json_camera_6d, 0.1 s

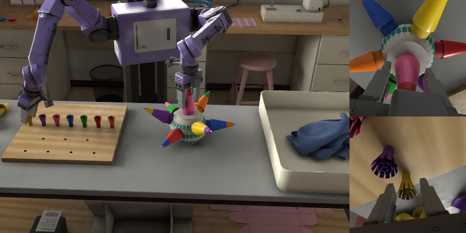R -581 1 1649, -32 73 60, -34 51 -79, 42. L 51 -56 1543, 0 85 53, -75 35 -55, 58. Base. Camera 940, 0 -85 -53
{"right": {"position": [-0.581, 0.001, 1.649], "rotation": [0.887, 0.455, -0.085, -0.336, 0.507, -0.794], "gripper": 0.042}, "left": {"position": [0.051, -0.056, 1.543], "rotation": [0.657, 0.401, -0.638, -0.754, 0.351, -0.555], "gripper": 0.058}, "base": [0.000, 0.000, 0.000]}

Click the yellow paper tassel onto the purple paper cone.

{"right": {"position": [-0.581, 0.002, 1.650], "rotation": [0.887, 0.455, -0.085, -0.336, 0.507, -0.793], "gripper": 0.024}, "left": {"position": [0.051, -0.057, 1.543], "rotation": [0.657, 0.401, -0.638, -0.754, 0.351, -0.555], "gripper": 0.036}, "base": [0.000, 0.000, 0.000]}
